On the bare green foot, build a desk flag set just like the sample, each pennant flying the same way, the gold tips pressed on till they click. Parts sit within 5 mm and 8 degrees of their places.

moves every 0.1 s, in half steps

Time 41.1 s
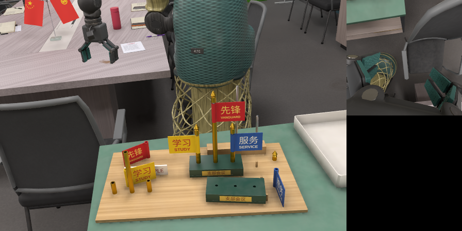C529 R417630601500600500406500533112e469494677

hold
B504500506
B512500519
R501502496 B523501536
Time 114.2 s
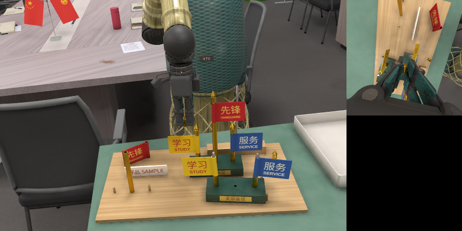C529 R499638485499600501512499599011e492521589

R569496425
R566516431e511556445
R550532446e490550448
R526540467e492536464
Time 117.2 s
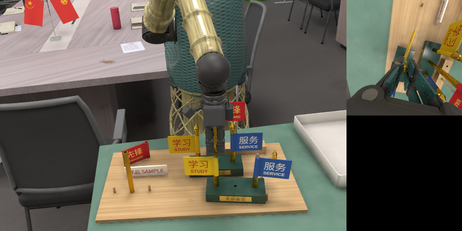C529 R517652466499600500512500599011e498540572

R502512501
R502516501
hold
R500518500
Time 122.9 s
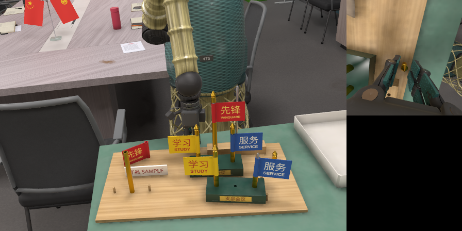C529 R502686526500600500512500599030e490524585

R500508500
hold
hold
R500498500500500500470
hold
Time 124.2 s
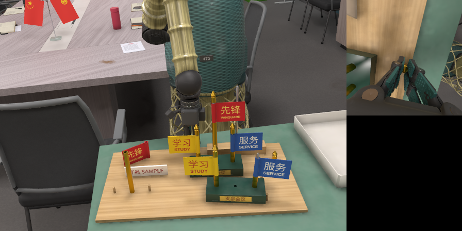C529 R502683526500600500512500599011e490523586

R497436497e483464538
R494418489e476460545
R486406480e475460550
R479404466e473468543
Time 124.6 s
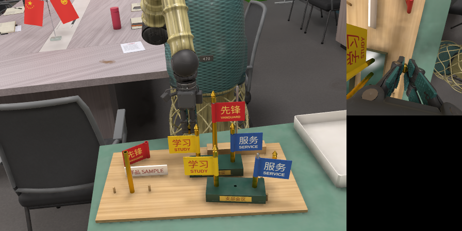C529 R499664522500600500512500599011e486515596

R473412452e472478526
R464428439e469492508
R460438427e468502494
R469446420
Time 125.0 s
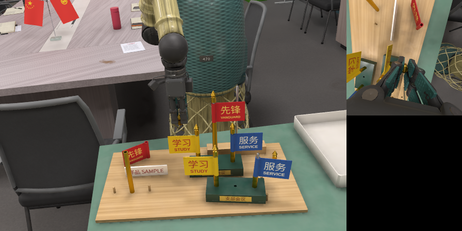C529 R491648508500600501512499599011e479512599

R485450415
R514456414
R544462419
R568468426e536530465
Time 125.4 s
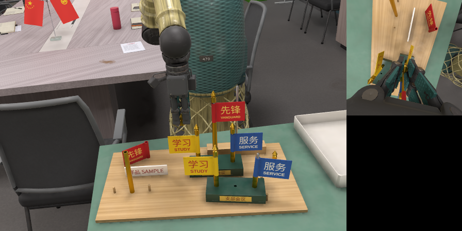C529 R496639490500600501512499599011e481517592

R581472435e540532466
R586478445e546532469
R592482450
R593488454
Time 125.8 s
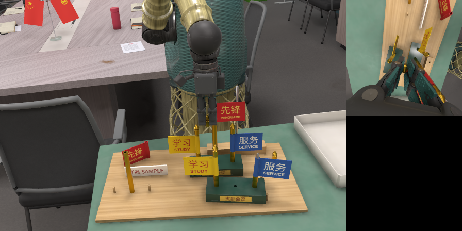C529 R515634477499600501512499599011e491525585

R593492454
R593500454e533550462
R592510456e518556455
R581526459e511560451
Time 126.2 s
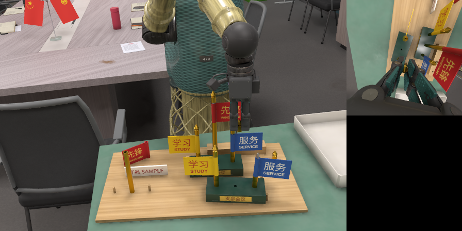C529 R536635467499600501512499599011e500536576

R567540466e508556454
R544546480e509544468
R521540492e506526484
R504528498
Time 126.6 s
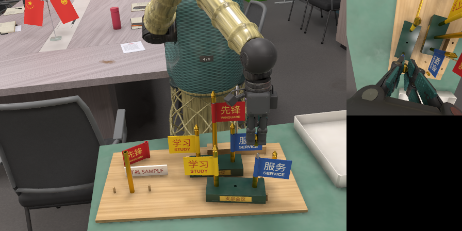C529 R544644463499600501512499599011e502546569

R499516502
R499512502
R500506500
R500504500
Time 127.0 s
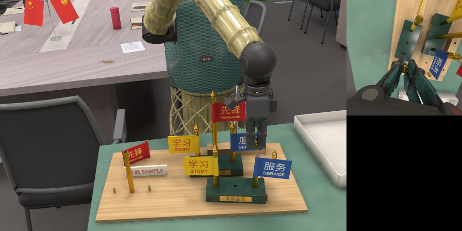C529 R544646463499600500512500599011e502547568

hold
hold
hold
R504504495
R508508491e493516486
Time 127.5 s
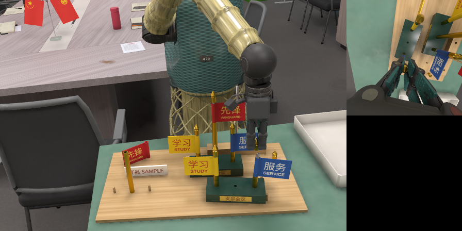C529 R545647463499600500512500599011e502548567

R508510491e486516485
R504508495e486510488
R503506500
R502506501
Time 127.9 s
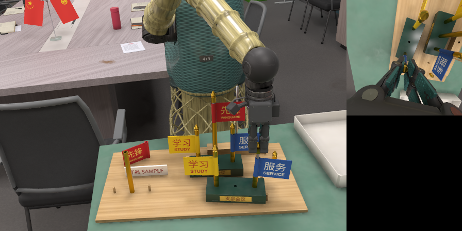C529 R545649462499600500512500599011e500550565

R502508501
R500510500
hold
hold
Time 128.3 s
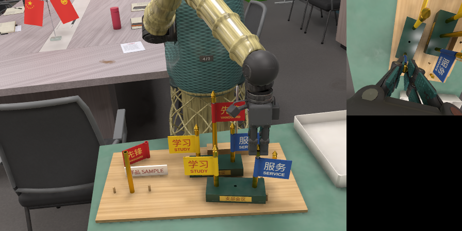C529 R545651462499600500512500599011e500551565

hold
R495502503
R489506506
R492508506
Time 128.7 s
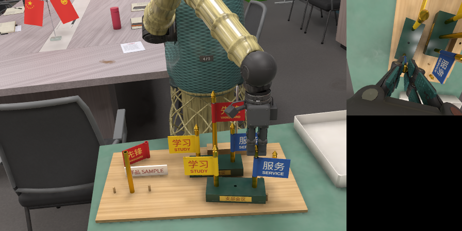C529 R544652462499600500512500599011e499550565

R495510503
R499514502
R500516500
R500518500
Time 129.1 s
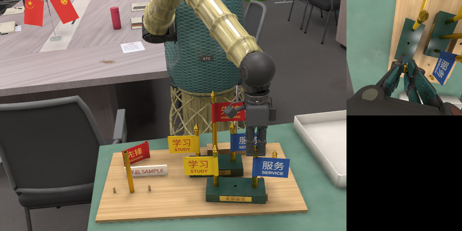C529 R544652462500600500512500599011e499550565

R500520500
hold
hold
R500512500
R500504503
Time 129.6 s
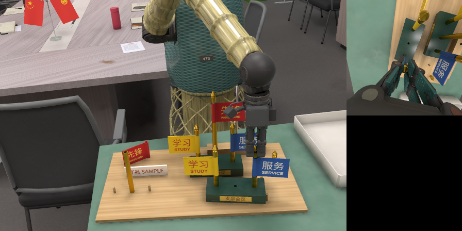C529 R544652462499600500512500599011e499550565

R502500501501500498500
R502496501501500496500
hold
R502496501501500496500
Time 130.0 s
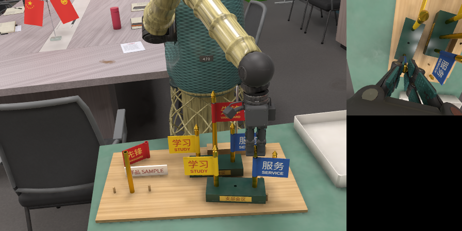C529 R544652463501600500512500599011e498550565

R503500500
R503502500
R502504501
hold
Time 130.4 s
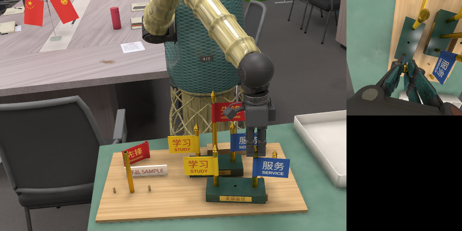C529 R544652463501600500512499599011e498550565

hold
hold
R500500500498500499519
hold
hold
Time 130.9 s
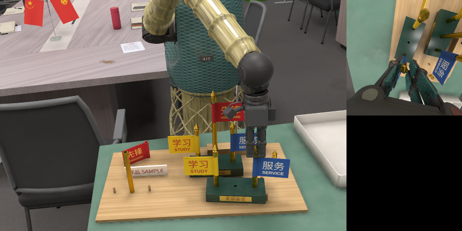C529 R544652463502600500512500599029e498549565

hold
R500498500
R502486501
R502468501
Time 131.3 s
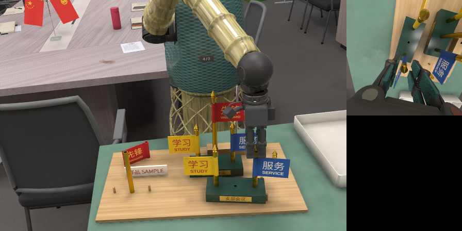C529 R544651463502600500512500599030e498549565

R500442503
R499420507e490470518
R497408524e485452532
R495412549502498501500e485436548
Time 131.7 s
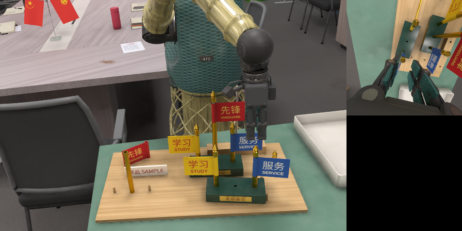C529 R544636465502600499512500599030e496542570

R491428574502496501500
R489448591502494501500
R487462600502492501500
R485466604500492503500e475426577
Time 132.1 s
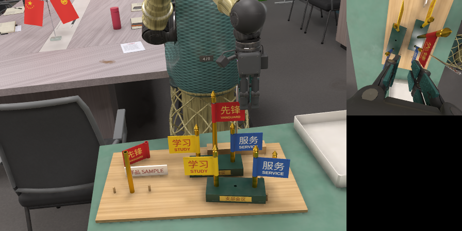C529 R541623483501600499508501600030e492524586

R485466604502492504500
R484470603503492503500
R484478603502494501500
R484488600502496501500e475452574
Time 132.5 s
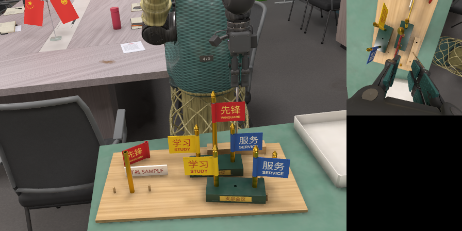C529 R538617506500600499502501600030e487510604

R487506582e479468551
R491524559
R496532531
R499526510
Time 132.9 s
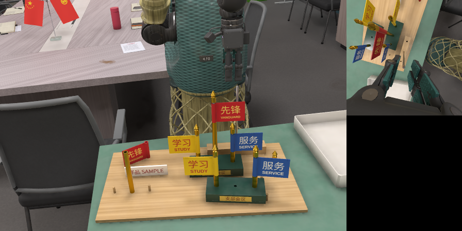C529 R536620520499600499502501600030e485505612

R500518503
R500512500
hold
hold
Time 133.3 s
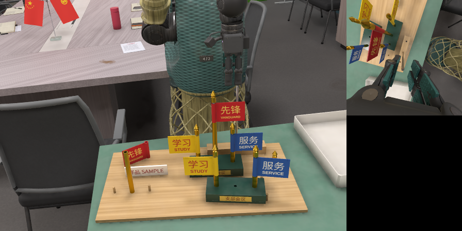C529 R536623520499600500502500600030e485505611

hold
R500510500
R502522501
R502532501
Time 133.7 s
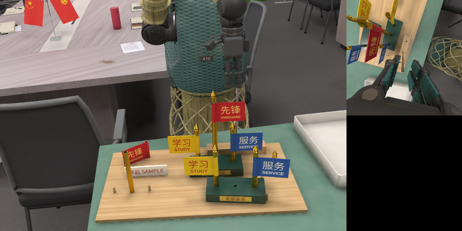C529 R536626520499600500502500600030e486506610

R500536500
R500534500e500510482
R500528500
R500516500
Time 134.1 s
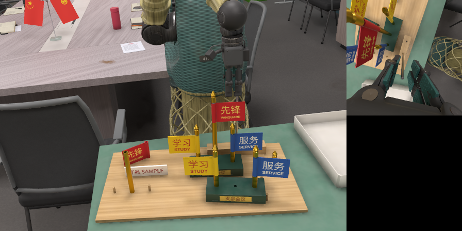C529 R536633520499600500502500600030e487508607

R500506500
R500502503
hold
R500500500
hold
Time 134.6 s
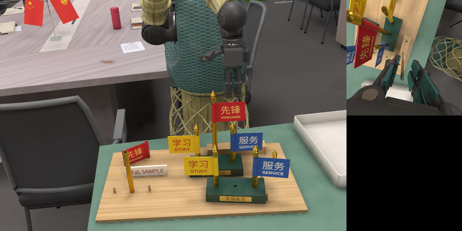C529 R536634520499600500502500600030e487508606

R500500500500500500470
hold
hold
hold
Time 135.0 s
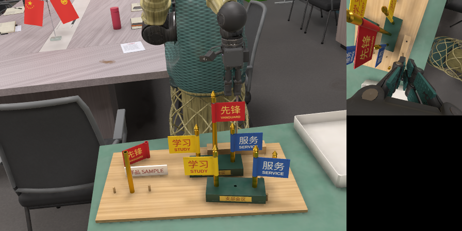C529 R536634520499600500502500600007e487508606

hold
hold
R500496500
R500486500
R502474501
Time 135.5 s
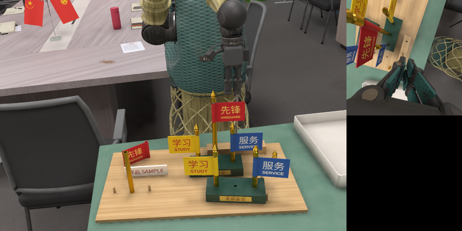C529 R536632520499600500502500600006e487508607

R502462501
R500454500
R501446498
R507438495e488490516
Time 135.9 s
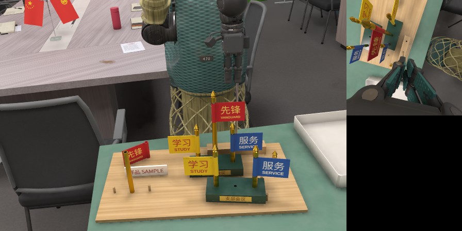C529 R536621520499600500502500600006e486505611

R520424486e496494510
R534416474e511500502
R548420460e525510490
R552428450502498501500e531518474
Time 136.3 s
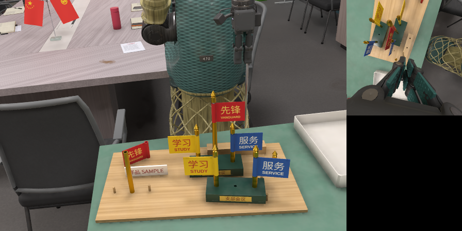C529 R544603513499600500501500600006e487505612

R540440434500494500500e524528457
R522454418498492499500e515534444
R493472408500490500500e500542433
R471486403500488500500
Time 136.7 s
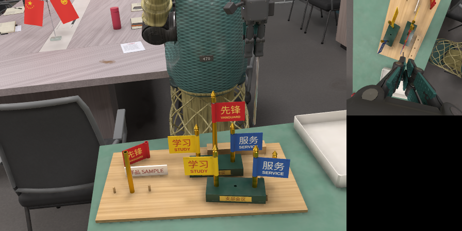C529 R547594495499600501495499600006e491513600

R456500405498486499500
R447508408498486499500
R443518413498486499500
R447534418500486500500
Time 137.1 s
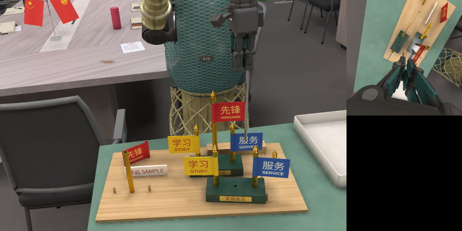C529 R535596475500600501484499599006e486523585

R453556426499488502500e478554440
R461572439497490500500
R472582456497490500500
R483582474
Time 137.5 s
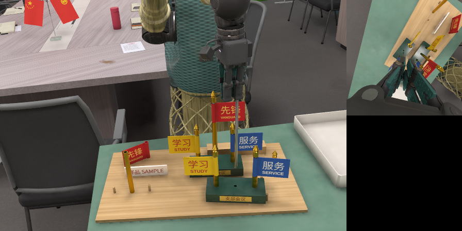C529 R527612463499600500476499597006e483534574

R494568489499496502500
R498548496500498500500
R500530500
R499520502
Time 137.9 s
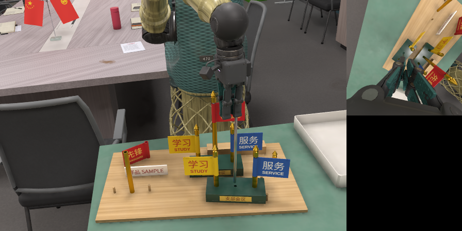C529 R527622462499600500475499597006e482538571

R500510500
R502504501
R502502501
hold
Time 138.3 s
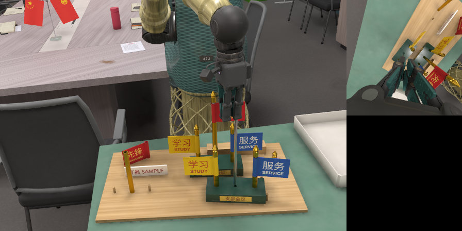C529 R527623462499600500475499597006e482538571

R500500500
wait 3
R502504507
R502506510
R503506508
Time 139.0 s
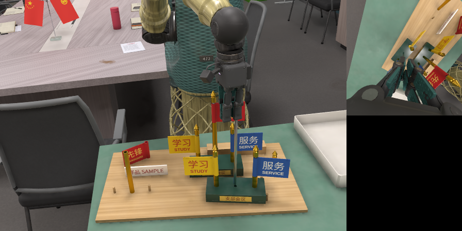C529 R527624464499600500475500597006e482537571

R502508504
R502508501e494502498
R500508500e493504496
R499508502
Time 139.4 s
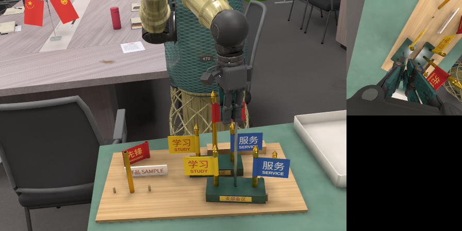C529 R527626464499600500475499597006e482538571

R502508501
R502504501
hold
R500500500
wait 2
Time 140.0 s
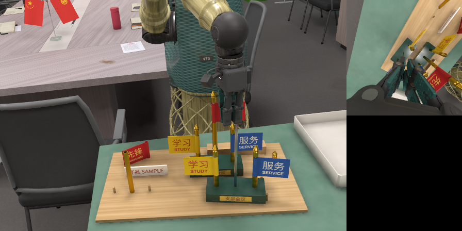C529 R527627464499600500475499597006e482538571

R500506500
R497514500
R497518500
R498514499
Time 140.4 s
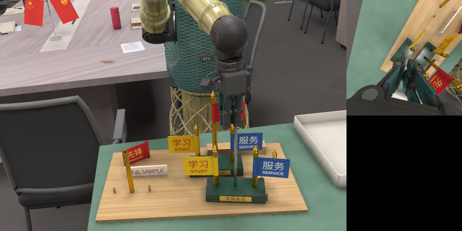C529 R527630464500600500475499597006e481539570

R500510500
R500506500499500502500
hold
hold
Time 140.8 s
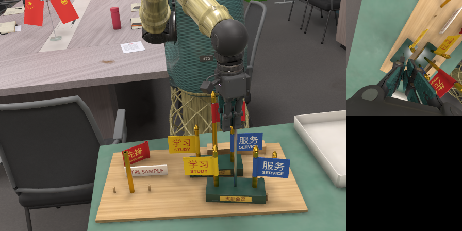C529 R527631464499600500475500597006e482539570

R500500500500500500523
hold
hold
R500500500
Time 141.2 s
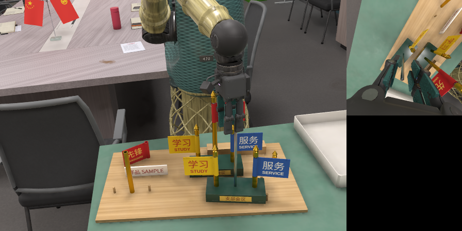C529 R527631464499600500475500597030e482539570

R500492500
R500480500
R499460502
R497442503
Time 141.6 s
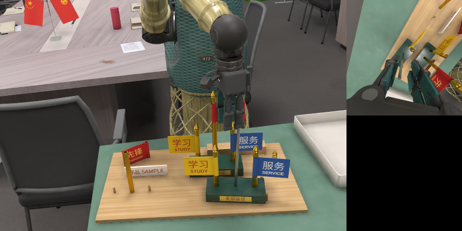C529 R527627464499600500475500597030e482538571

R480442504
R452460506e464480514
R424482508e446480513
R403504510e436482515
